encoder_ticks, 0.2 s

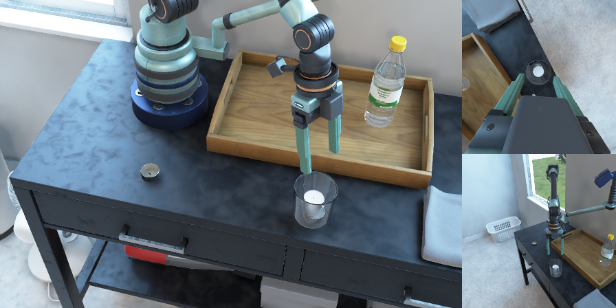R joints -56 12 110 46 0, 242 364 935, 12 18 -98, 83 -56 0, 62. Camera 946 378 1673, -66 -16 -73, -25 97 1
1407,2189,3296,2567,2050,62

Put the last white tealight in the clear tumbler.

1406,2095,3379,2483,2050,71
